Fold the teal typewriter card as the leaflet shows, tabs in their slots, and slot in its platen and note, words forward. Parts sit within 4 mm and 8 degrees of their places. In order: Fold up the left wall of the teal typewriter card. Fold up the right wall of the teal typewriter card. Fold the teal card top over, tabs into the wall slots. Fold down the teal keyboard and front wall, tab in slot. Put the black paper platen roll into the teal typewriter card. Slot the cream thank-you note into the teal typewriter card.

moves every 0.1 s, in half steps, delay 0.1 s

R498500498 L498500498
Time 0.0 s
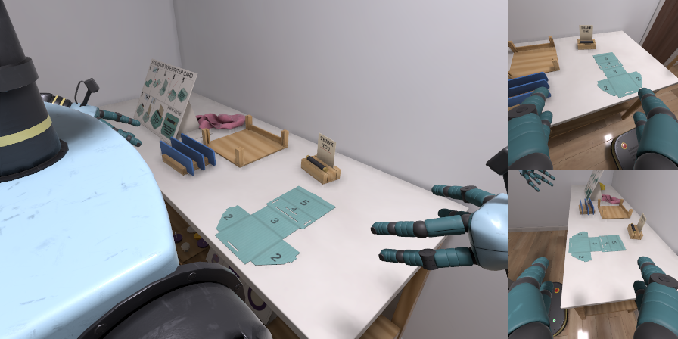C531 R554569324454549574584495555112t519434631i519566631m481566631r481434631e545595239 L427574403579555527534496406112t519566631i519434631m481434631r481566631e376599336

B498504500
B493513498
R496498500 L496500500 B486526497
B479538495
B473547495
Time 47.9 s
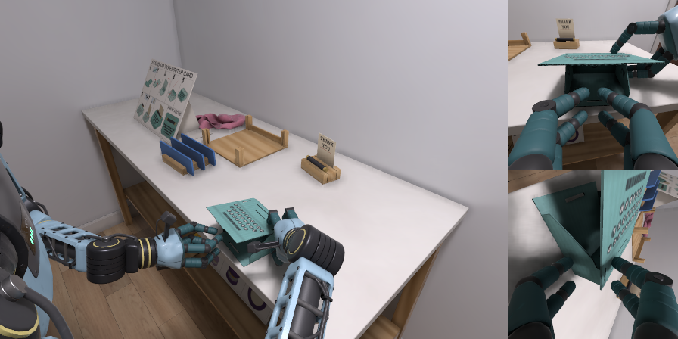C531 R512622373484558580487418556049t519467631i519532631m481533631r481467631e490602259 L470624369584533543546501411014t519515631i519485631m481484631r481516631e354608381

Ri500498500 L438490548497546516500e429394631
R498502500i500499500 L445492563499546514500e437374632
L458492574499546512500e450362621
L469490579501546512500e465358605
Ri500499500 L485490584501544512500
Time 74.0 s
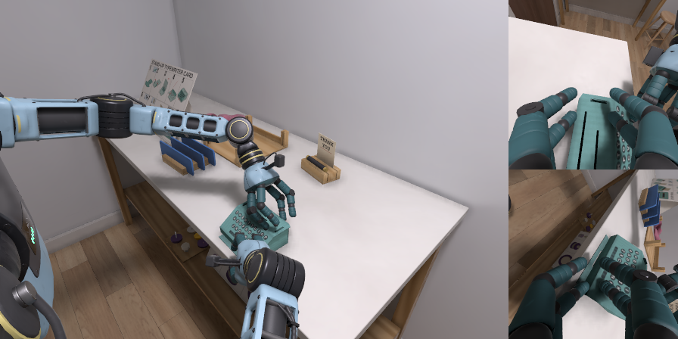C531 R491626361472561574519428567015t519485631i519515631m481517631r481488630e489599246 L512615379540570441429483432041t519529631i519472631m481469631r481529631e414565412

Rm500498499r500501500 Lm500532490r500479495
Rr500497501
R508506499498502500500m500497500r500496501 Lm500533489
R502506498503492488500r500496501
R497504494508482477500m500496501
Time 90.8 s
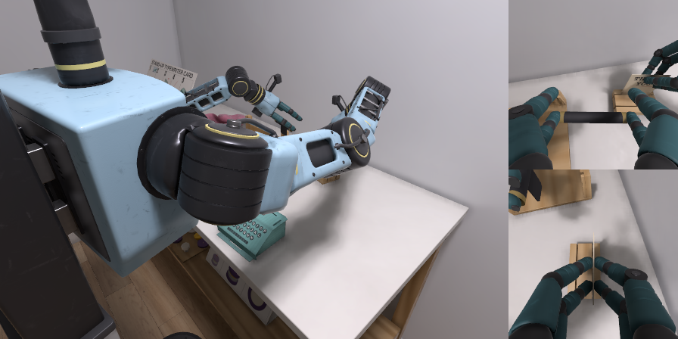C531 R558606458473585546588502547000t519495631i519507631m481506632r481494631e535564366 L524593480568564536547500412089t519553631i519447631m481446631r481554631e415582446

Rt500522486i500469478m500467476r500532477
hold
Ri500470479r500531478 Lm500518501
Lr500482501
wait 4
R496498496
hold
Lr500481500
hold
hold
R495488494 Lr500481501
R495478494 Lm500519500
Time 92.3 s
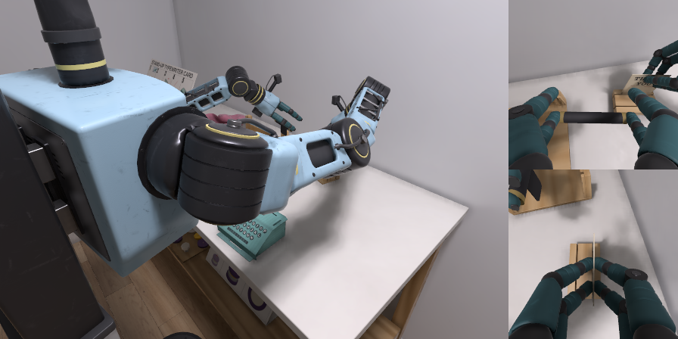C531 R558606458473585546588502547000t519495630i519506631m481505631r481494631e535564366 L524593480568564536547500412089t519553631i519447631m481446631r481553630e415582446

R498464496
R498454496
R498442496 Lm500519501
R496438496502498498500 Lr500481502
R495448492504484476500 Lm500520501
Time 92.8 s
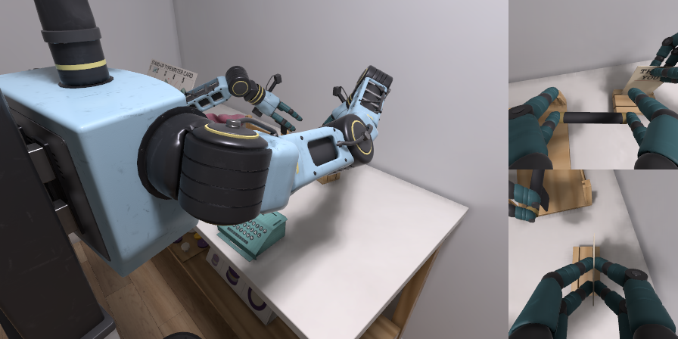C531 R558598458473585546588502547000t519496630i519506631m481505631r481494631e536562366 L524593480568564536547500412089t519553631i519447631m481446630r481553630e415582446

R493466487508468449500
R492480479508454427500 Lm500520502
R490486475507448417500e530532451 Lr500480502
R490488473505446415500
R487488469501446416500t500520488i500470478
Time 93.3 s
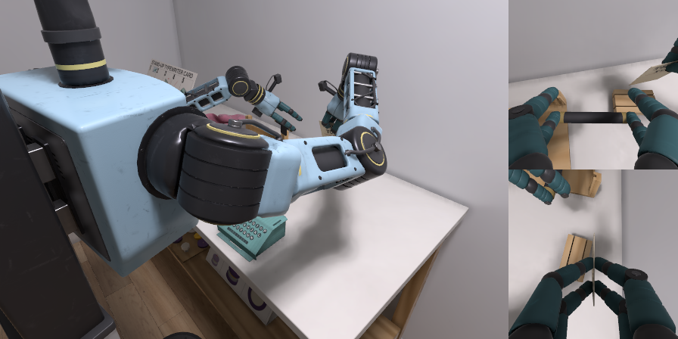C531 R558592455498589546568467566000t519496630i519506631m481505631r481494631e540566360 L524593480568564536547500412089t519553631i519447631m481447631r481554631e415582446

R489488463499446416500
R488488457497444416500 L497498490500496500500
R489486443495440420500 L486498451502480504500
R490486427496438428500 L474496404503460506500
R489488399496436454500 L462494367504438502500
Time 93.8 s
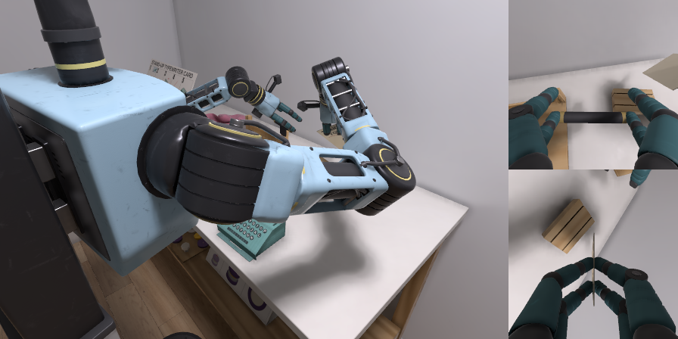C531 R557589447530580552509444582000t519496630i519506630m481505631r481494631e547569348 L523593476565565540552501414089t519553631i519447631m481446631r481554631e415582445

R489492374497440486500 L462490359505428492500m500521501r500479501e548538450
R492496364498454528500 L471492394505442490500
R495502370500474564500e520484358 L483494439
R494502390500492588500
R496504408501506598500
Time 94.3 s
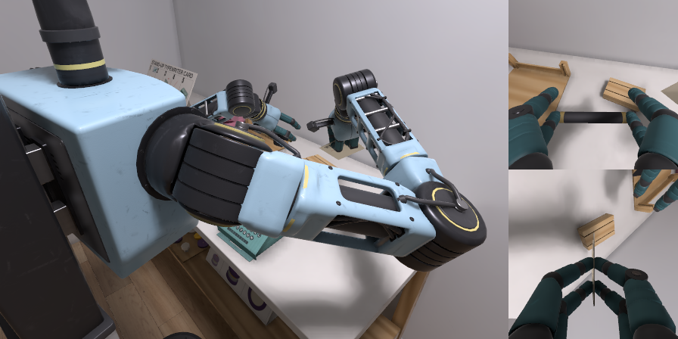C531 R555589423507580559485442580000t519496630i519506630m481505631r481494631e555569321 L517592456549561562579501438090t519553631i519447631m481447631r481554631e422589438

R497504424499518602500
R498504430499524600500
R498506436497528601500 Lr500479500
R499506442495532599500
R499508446493534599500
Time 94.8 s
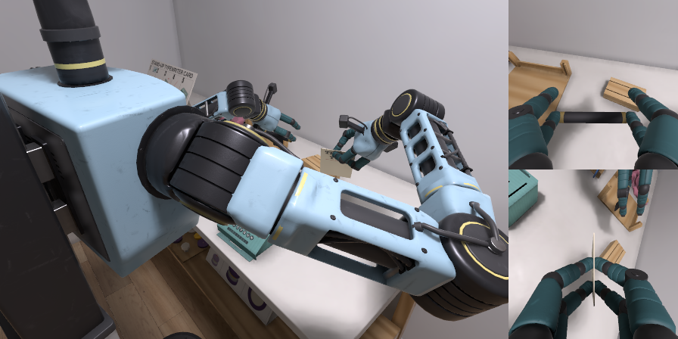C531 R553591408462570561534449579000t519496630i519506630m481505631r481494631e554568303 L517592455548562563579501439090t519553631i519447631m481446631r481553631e422589437

R499510448493536599500
R500510450490536597500 Lm500522502r500479501
R500510452490536591500
R501506466492526567500
hold
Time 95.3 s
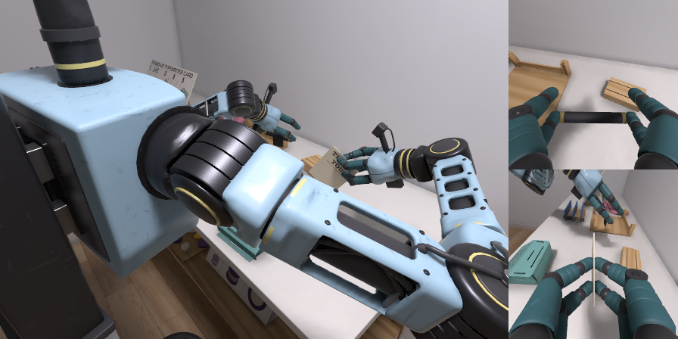C531 R552592397441540569573491568000t519496630i519506630m481505631r481494631e550569292 L517592455548562563579501439090t519553631i519447631m481446631r481553631e422589437

R499500494 Lm500522501r500478501
hold
hold
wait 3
R496498502t500519489i500469477m500467475 Lm500523500
hold
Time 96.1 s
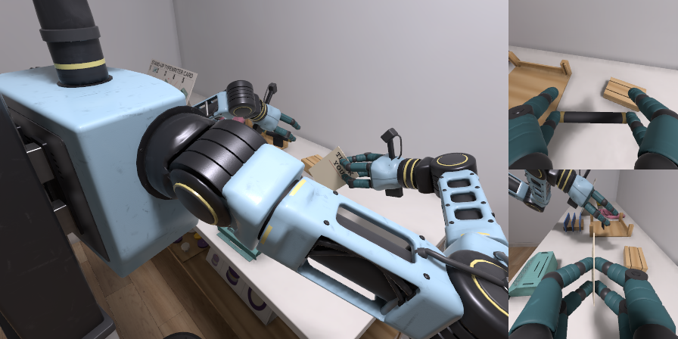C531 R553593396439535571576500565000t519496630i519506630m481505631r481494631e549569290 L517592455548562563579501439090t519553631i519447631m481446631r481553631e422589437

hold
hold
hold
B497500499
B488502494
L496498498500500498500 B475504487
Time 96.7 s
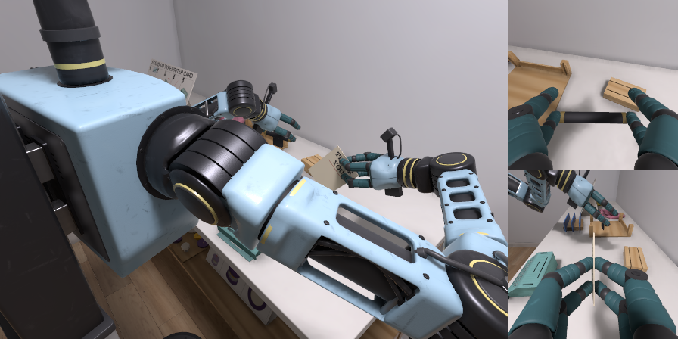C531 R553593396439535571576500565000t519495630i519506630m481505631r481494631e549569290 L517592455548562562579501439090t519553631i519447631m481447631r481553631e422589437

Lr500477502 B462506480
B451507474
B443509470
B438510468
B435511467
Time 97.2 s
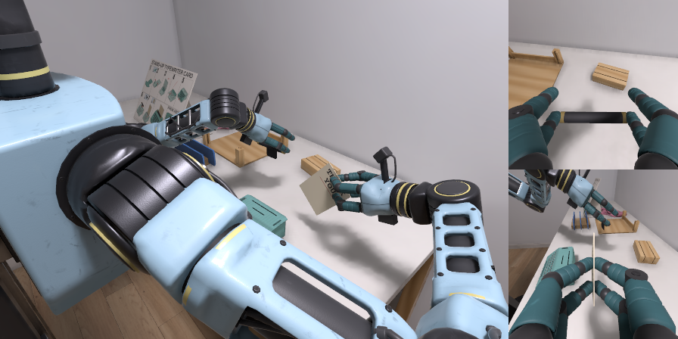C531 R539593369446535576582500558000t519495630i519506630m481505631r481494631e523568260 L508592431554561558573500432090t519553631i519447631m481447631r481554631e411589419

B436511467
Lr500476501 B441510468
B448508472
B457506477
B469505484
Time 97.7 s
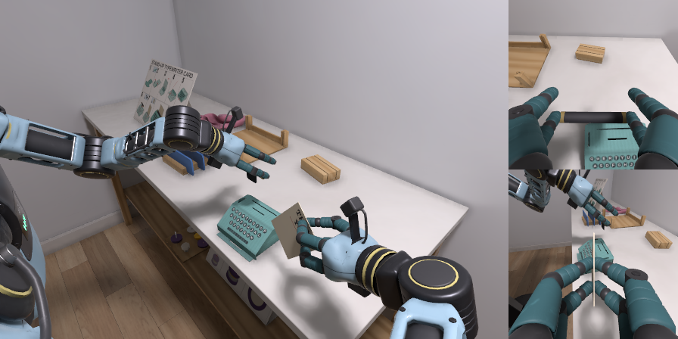C531 R520592339454535582587500549000t519495630i519506630m481505631r481494631e497569236 L496591404559561552566500425090t519553631i519447631m481447631r481554631e400589404

Lr500476500 B482503491
hold
R502502504
Lr500476500
hold
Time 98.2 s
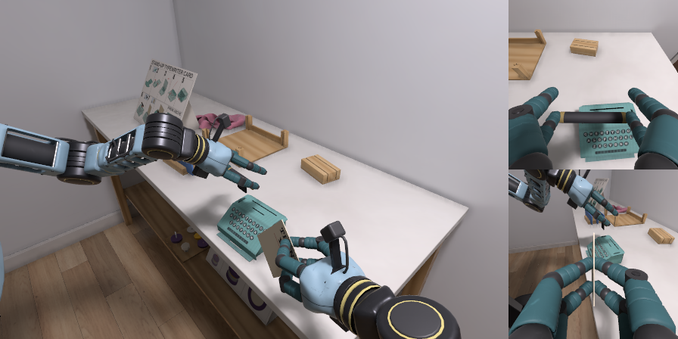C531 R514593331457535583589500546000t519495630i519506630m481505631r481494631e487569228 L492592396561561550564500423090t519553631i519447631m481447631r481553631e395589399

hold
hold
hold
hold
Lm500524501
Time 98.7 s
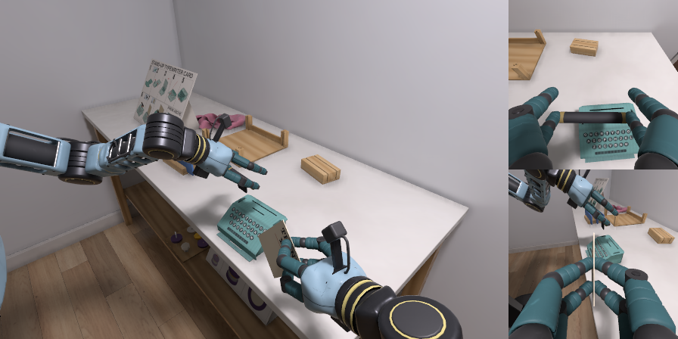C531 R514593331457535583589500546000t519495630i519506630m481505631r481494631e487569227 L492592396561561550564500423090t519553631i519447631m481446631r481553631e395589399

hold
hold
R515500531500492500500 L528508500491496511500
R529500560500484500500 L558520497482494522500
R529500562500484500500 L572534496473492530500
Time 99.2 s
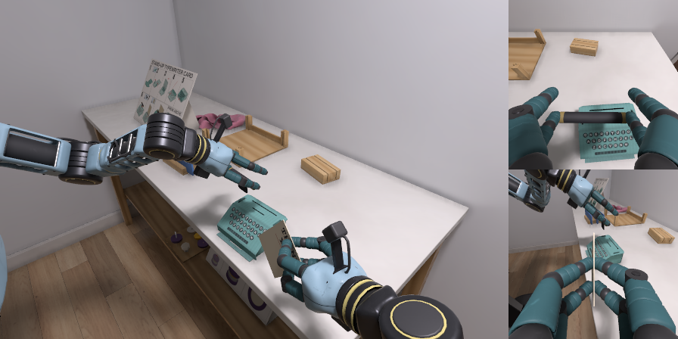C531 R514593331456535583588500547000t519495630i519506630m481505631r481494631e487570229 L492592396560562550564500423090t519553631i519447631m481446631r481553631e396589399

L564542496471492533500
R501498516 L542544496469492533500
L522540496471492531500
R494496499500500498500 L508528495478494522500
Lm500525501
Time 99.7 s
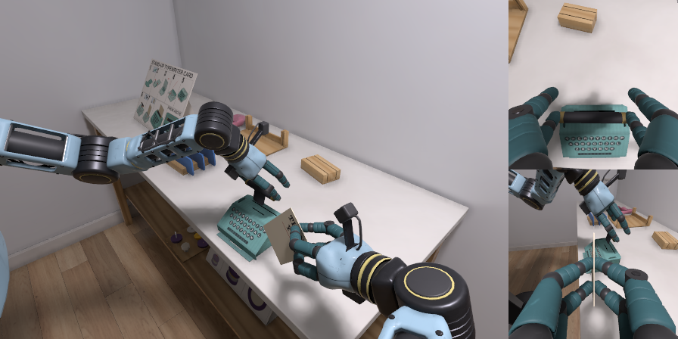C531 R518593339450535579585500553000t519495630i519506630m481505631r481494631e491576240 L504601396541583539569500427090t519553631i519447631m481446631r481553631e411581389

R498500502
hold
hold
L496498500
hold
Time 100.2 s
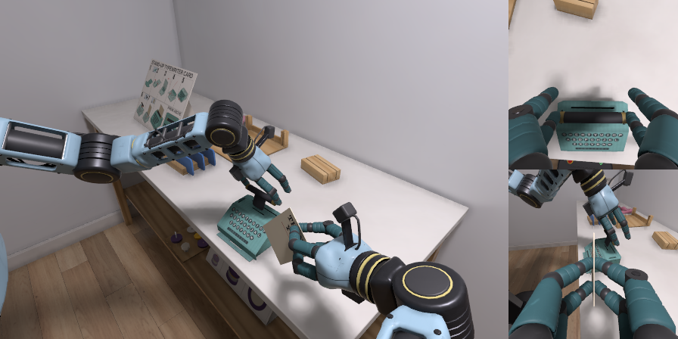C531 R518593339450535579585500553000t519495630i519506630m481505631r481494631e491576240 L505603395536587535570500428090t519553631i519447631m481447631r481553631e413579388

hold
L496498502
hold
Rt500518490i500469476 L496498502
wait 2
L498506502496500502500m500526501
L500514504492500505500
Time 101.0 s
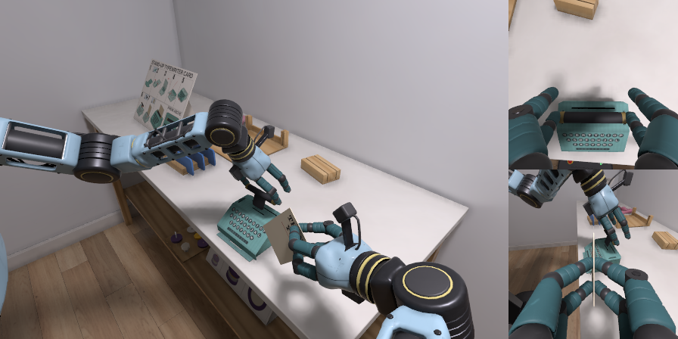C531 R518593339450535579585500553000t519495630i519506630m481505631r481494631e491576240 L504603395536587535570500428090t519553631i519447631m481447631r481553631e413579388

L500516504
L500514504
L498510502
L498508500
L498504500500500500500
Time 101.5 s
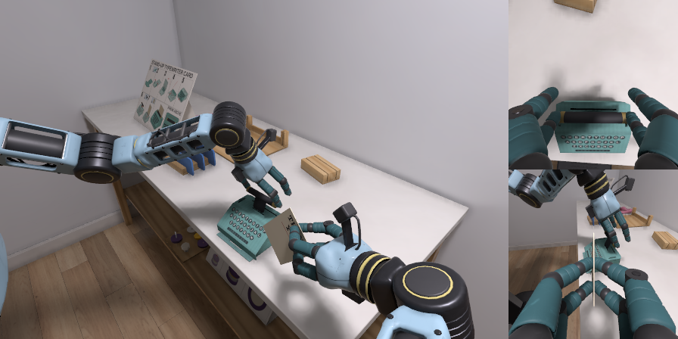C531 R518593339450535579585500553000t519495630i519506630m481505631r481494631e491576240 L505606396534589532570499428090t519553631i519447631m481447631r481553631e413579387

L500504502
L498502502
L498504500
hold
hold
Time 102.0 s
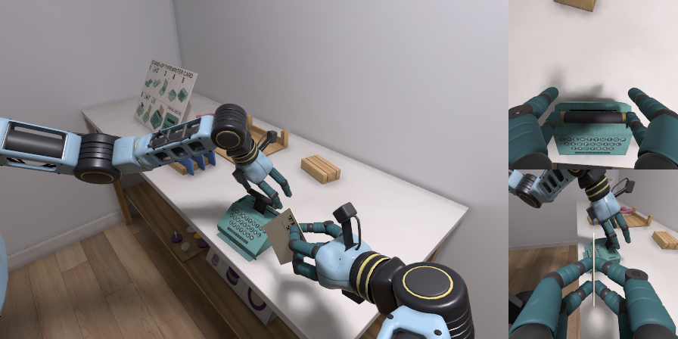C531 R518593339450535579585500553000t519495630i519506630m481505631r481494631e491576240 L505607396533589532570499428090t519553631i519447631m481447631r481553631e413579387

L496500500
hold
hold
L490498495507500491500
L485500489517500483500e473526514
L481504484522500478500
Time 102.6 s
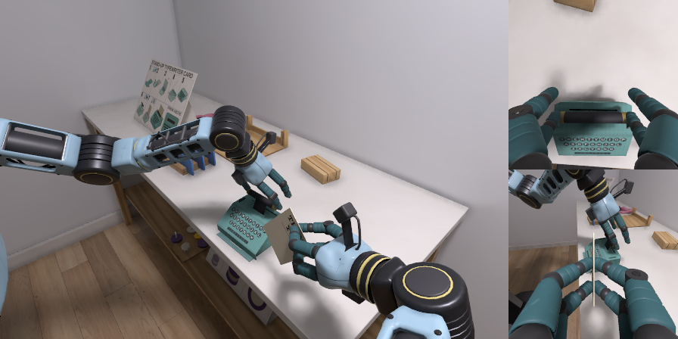C531 R518593339450535579585500553000t519495630i519506630m481505631r481494631e491576240 L505607396535587533570499428090t519553631i519447631m481447631r481553631e413580387

L481510484522500478500
L483514485520500478500r500475500
L485518487516500481500
L489518491513502485500
L492516495509502491500
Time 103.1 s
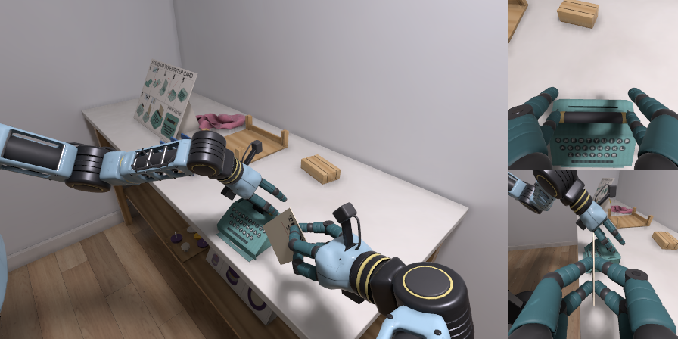C531 R518593339450535579585500553000t519495630i519506630m481505631r481494631e491576240 L502610393548574546570499428090t519553631i519447631m481447631r481553631e404588390

L494514497506500495500
L496510498t500506500i500495500m500521503r500481502
Lt500509500i500491500m500516505r500486504
Lm500514505r500487505
Lm500512504r500488504
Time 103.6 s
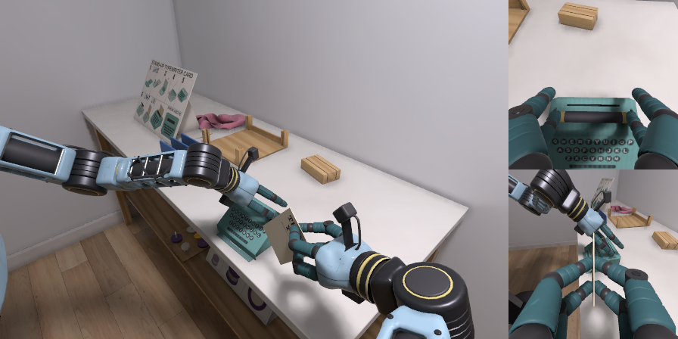C531 R518593339450535579585500553000t519495630i519506630m481505631r481494631e491576240 L502612393550572548570500428105t519561631i519440631m481446633r481554633e403590389

Lm500511503r500489503
Lm500510502r500491502
Lm500508501r500492502
Lm500507501r500493502
Lm500505500r500494501
Lm500504500r500496501
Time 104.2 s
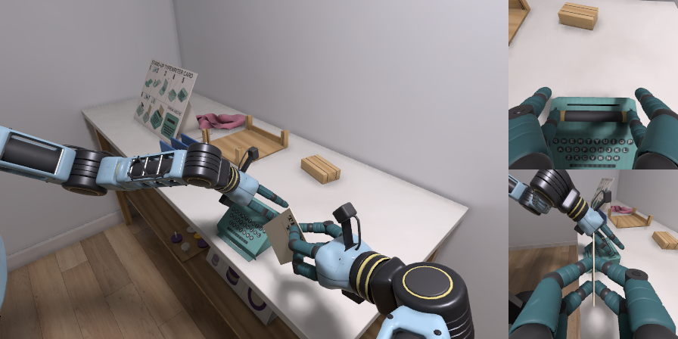C531 R518593339450535579585500553000t519495630i519506630m481505631r481494631e491576241 L501612393549572548570500428108t519562631i519438631m481446634r481555634e403590389

Lm500502500r500497500
Lm500501500r500498500
Lm500500499r500499500
Lm500499499r500500499
Lm500498499r500501499
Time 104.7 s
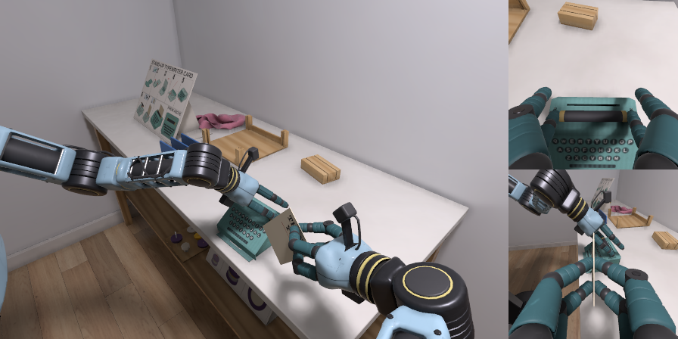C531 R518593339450535579585500553000t519495630i519506630m481505631r481494631e491576241 L502612393550572548570500428108t519562631i519438631m481444633r481556633e403590389

L496496500m500497500r500502499
L496494500m500496499r500503499
L496492500m500496499r500504499
L498492500r500504499
hold
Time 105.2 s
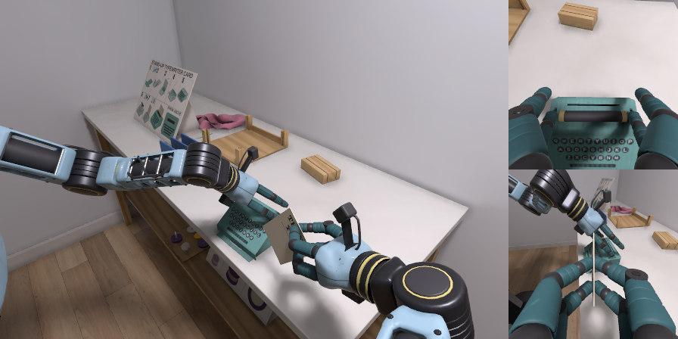C531 R518593339450535579585500553000t519495630i519506630m481505631r481494631e491576240 L501611393550572548570500428108t519562631i519438631m481440632r481559632e403590390

hold
Lm500499500
L496494500t500502500i500498500m500497500r500503500
L496484500
L496472500t500504500i500496500m500496500r500504500
L498460500
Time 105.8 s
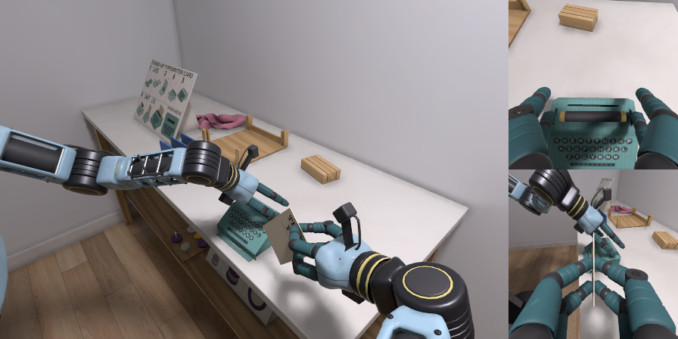C531 R518593339450535579585500553000t519495630i519506630m481505631r481494631e491576240 L501610393550572548570500428111t519564631i519436631m481436631r481564631e404589390

L498452500
L498448500
L498454498e513482507
hold
hold
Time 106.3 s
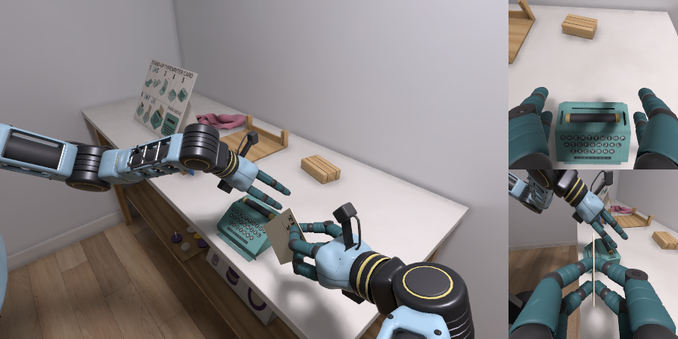C531 R518593339450535579585500553000t519495630i519506630m481505631r481494631e491576240 L501602393550572548569500428112t519566631i519433631m481434631r481566631e406587390

hold
hold
L470494497489524507500
L439488489481550514500
L408484484479572512500
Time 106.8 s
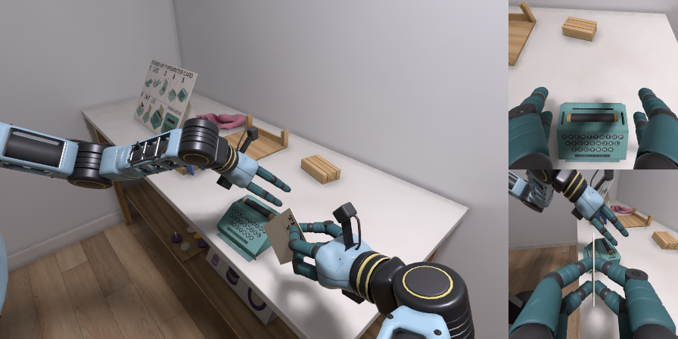C531 R518593339450535579585500553000t519495630i519506630m481505631r481494631e492576240 L501600392550573546568499427112t519566631i519433631m481434631r481566631e405586391

R495494506500498498500 L388482480488578501500e383532568
R489478539499490488500 L376484477505572486500e357534565
R483458576496482476500 L375484473518558474500e344528556
R475446609491476467500 L408490476518538476500
R471444625487476461500 L446494485
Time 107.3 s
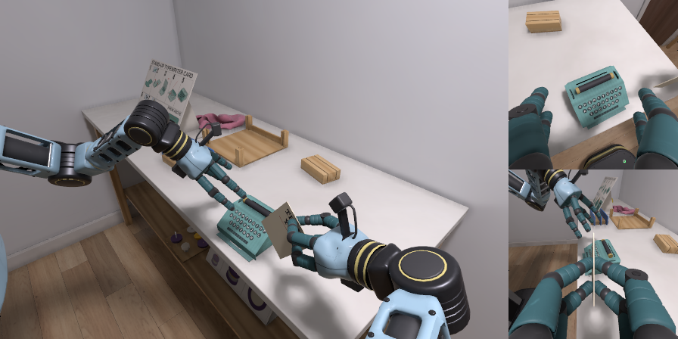C531 R516589346448539576581495559000t519495630i519506630m481505631r481494631e495575250 L478596387568572515523498403112t519566631i519433631m481434631r481566631e376594405

R469450629480478460500
R469458633472482460500
R468468635464488461500
R466476637459494463500
R466486639449504468500
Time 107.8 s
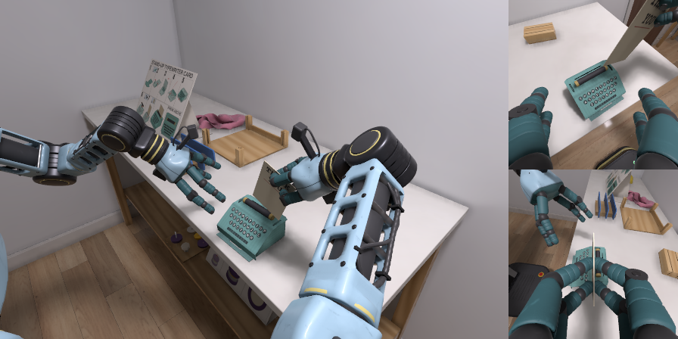C531 R511582372451564559569486572000t519495630i519506630m481505631r481494631e500566279 L474596386571569513518500402112t519566631i519433631m481434631r481566631e373594406

R467498631444512475500
R474516593454512482500
R482534548
R491544511
R496542496
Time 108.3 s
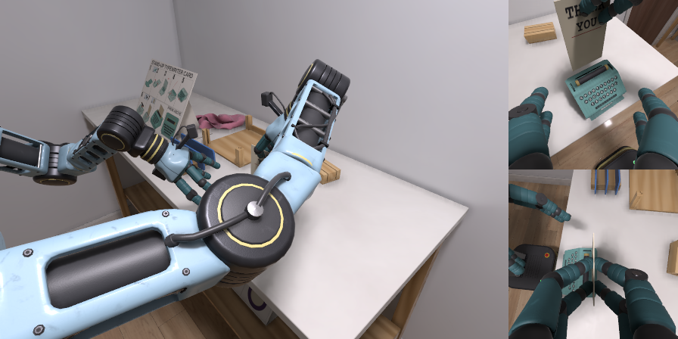C531 R506585392463585538570498571000t519495630i519506630m481505631r481494631e494554303 L474596386571569513518500402112t519566631i519433631m481434631r481566631e373594406

R497530494500502498500
hold
hold
hold
Rt500518491i500469476m500466474
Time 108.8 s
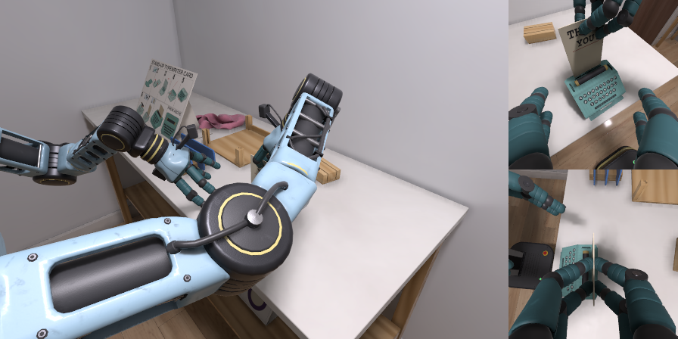C531 R506589392464585538571498571000t519495630i519506630m481505631r481494631e494557302 L474596386571569513518500402112t519566631i519433631m481434631r481566631e373594406

hold
hold
hold
R500500496 L500500496
hold
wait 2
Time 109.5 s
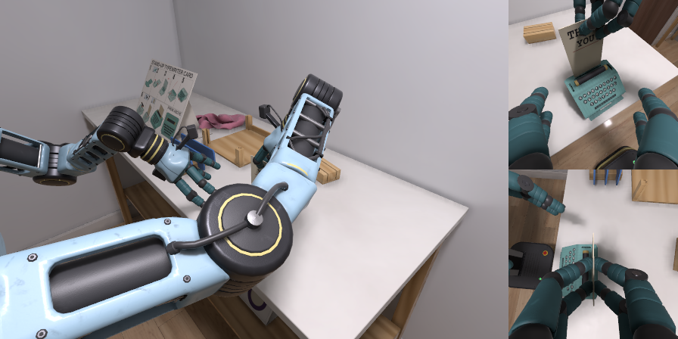C531 R506590392464585538571498571000t519495631i519506630m481505631r481494631e494557302 L474596385571569513518500402112t519566631i519433631m481434631r481566631e373594406

hold
R498500496502502498500
R496504496504504498500e509500487
R496508496e507504487
R498508498
hold
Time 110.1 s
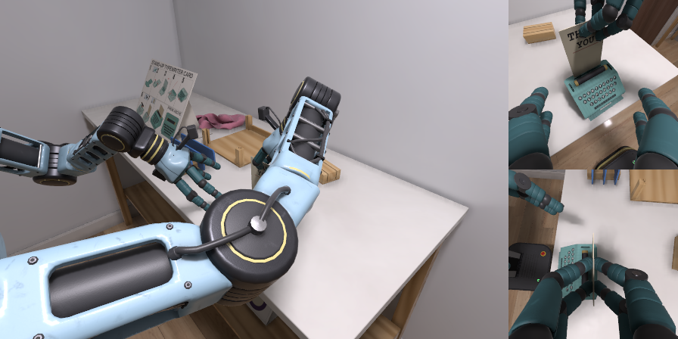C531 R506591392466585540572496569000t519495631i519506630m481505631r481494631e495557300 L474596385571569513518500402112t519566631i519433631m481434631r481566631e373594406

R498502498
hold
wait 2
R498502498
R498504500498500498500
R498508500
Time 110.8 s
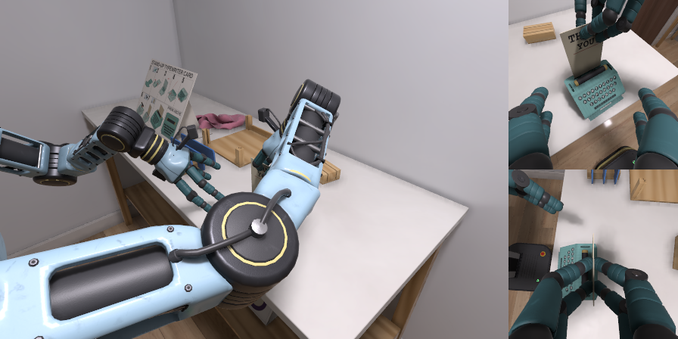C531 R506591392466585540572496569000t519495631i519506630m481505631r481494631e495558300 L474596385571569513518500402112t519566631i519433631m481434631r481566631e373594406

R498508500
R498510498
R498510498
R498508496
hold
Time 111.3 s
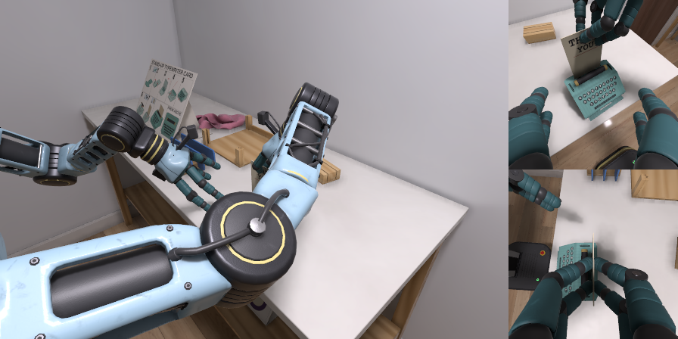C531 R506593392466586539572496569000t519495631i519506630m481505631r481494631e495558300 L474596385571569513518500402112t519566631i519433631m481434631r481566631e373594406

hold
hold
R498520498
R498542498
R498558498
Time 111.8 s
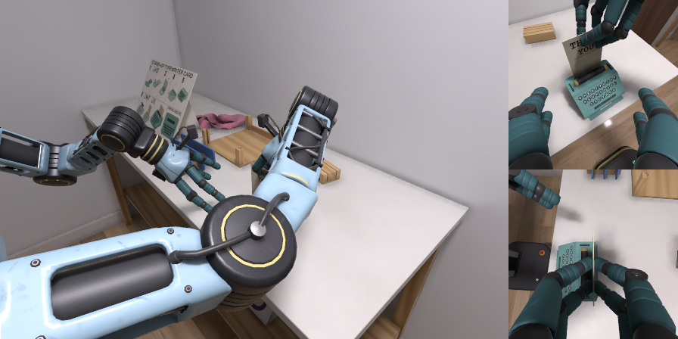C531 R506595392466586539572496569000t519495631i519506630m481505631r481494631e495559300 L474596385571569513518500402112t519566631i519433631m481434631r481566631e373594406

R500560498
R500552498500502502500
R498542498t500514493i500475483m500473482r500524485
R498526498t500505498i500491495m500490495r500509496
Rt500499500i500501500m500501500r500499500
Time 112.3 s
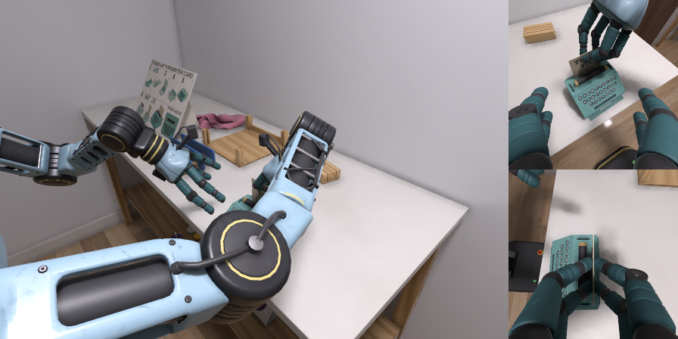C531 R506607392466585539572497569000t519495631i519506630m481505631r481494631e493564300 L474596385571569513518500402112t519566631i519433631m481434631r481566631e373594406

Rt500497500i500503500m500503500r500497500
Rt500495500i500504500m500505500r500495500
Rt500486500i500513500m500514499r500487500
hold
Rt500492500i500508501m500509500r500492500
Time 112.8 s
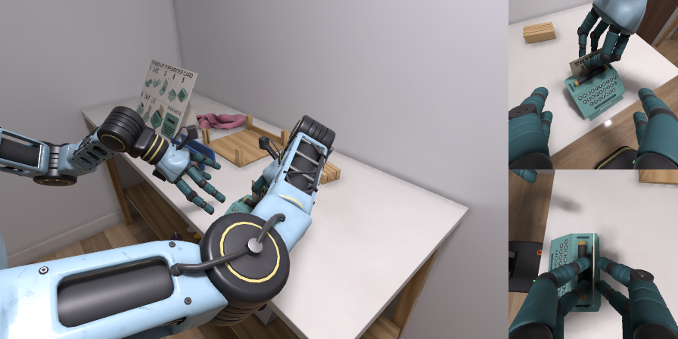C531 R506608392466585540573497569018t519483631i519517631m481517631r481483631e493565300 L474596385571569513518500402112t519566631i519433631m481434631r481566631e373594406

Rm500503500
hold
hold
hold
R505482492 L495494494
R513466483 L491488493
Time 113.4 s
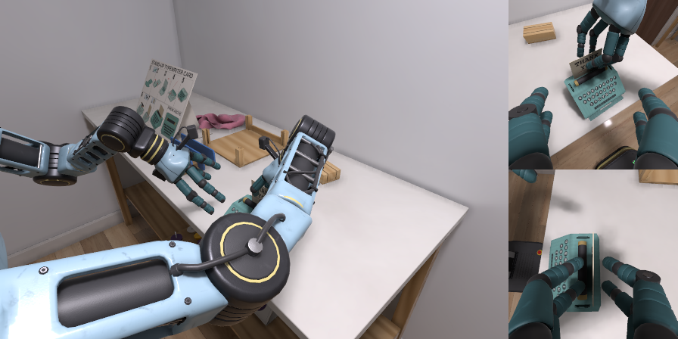C531 R506607392466585540573497569023t519480631i519520631m481520631r481480631e493564300 L474596385571569513518500402112t519566631i519433631m481434631r481566631e373594406

R525448468 L489484489
R538442455 L487482487
R547448444 L487482487
R549460440 L487484487
R524478434 L489484489
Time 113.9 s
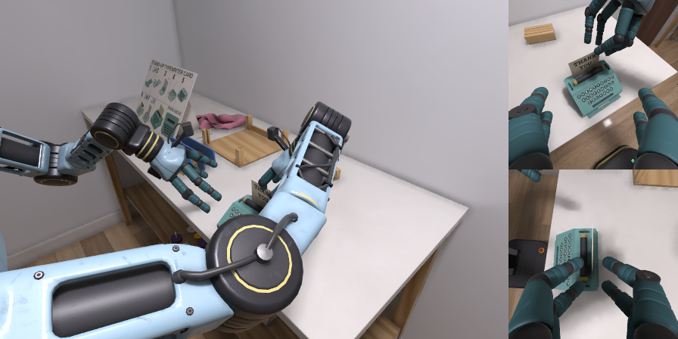C531 R511599386466585540573497569023t519480631i519520631m481520631r481480631e496562295 L472594384572569513518500402112t519566631i519433631m481434631r481566631e374594406

R490494433e522512428 L489484489
R456514436 L487484489
R433532446 L487484487
R425552472 L487484487
R428566502 L487484489
